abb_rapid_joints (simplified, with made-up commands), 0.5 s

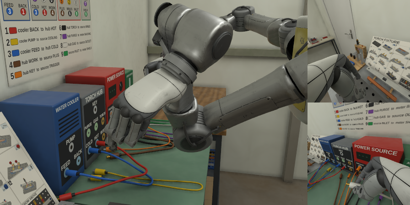R joints 76 86 -85 112 119 -27 22, 618 -288 233, -18 57 -80, 97 26 -3, 1, tips 17 39 134, 18 63 135, 7 49 67, -11 47 60. L joints 57 -5 49 130 -42 -116 6, 506 443 296, 37 -20 -91, -43 -90 3, 16, tips 15 -28 134, 16 -74 135, 7 -47 80, -11 -44 71. Torso joints 740. Base. Camera 336 927 507, 22 -94 -27, -97 -23 0
T_ROB_R: MoveAbsJ [76.2,86.1,-85.1,111.8,118.8,-26.7,22.2], v10, fine, tool0;
T_ROB_R: g_MoveTo 0.5;
T_ROB_R: Set_thumb [16.7,39.0,133.7];
T_ROB_R: Set_index [17.7,62.9,135.4];
T_ROB_R: Set_middle [6.9,48.5,67.5];
T_ROB_R: Set_ring [-11.1,46.6,59.9];
T_ROB_L: MoveAbsJ [57.0,-4.6,49.0,130.5,-41.7,-115.7,6.2], v10, fine, tool0;
T_ROB_L: g_MoveTo 16.4;
T_ROB_L: Set_thumb [14.8,-27.7,134.2];
T_ROB_L: Set_index [16.2,-73.9,135.4];
T_ROB_L: Set_middle [7.0,-46.6,80.1];
T_ROB_L: Set_ring [-10.7,-43.7,71.3];
Set_torso [740.1];
Set_base [0.0,0.0,0.0];

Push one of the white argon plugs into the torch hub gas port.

T_ROB_R: MoveAbsJ [80.8,85.0,-97.8,119.7,68.3,-15.9,78.3], v150, fine, tool0;
T_ROB_R: g_MoveTo 0.4;
T_ROB_R: Set_thumb [21.7,76.9,113.7];
T_ROB_R: Set_index [25.4,24.3,112.8];
T_ROB_R: Set_middle [6.8,48.0,67.8];
T_ROB_R: Set_ring [-11.1,46.5,59.6];
T_ROB_L: MoveAbsJ [57.1,-4.5,49.0,130.5,-41.7,-115.8,6.2], v10, fine, tool0;
T_ROB_L: Set_thumb [14.5,-27.0,134.0];
T_ROB_L: Set_index [16.1,-73.9,135.3];
T_ROB_L: Set_middle [6.6,-46.6,79.7];
T_ROB_L: Set_ring [-10.7,-43.8,70.5];
Set_base [0.0,0.2,0.0];
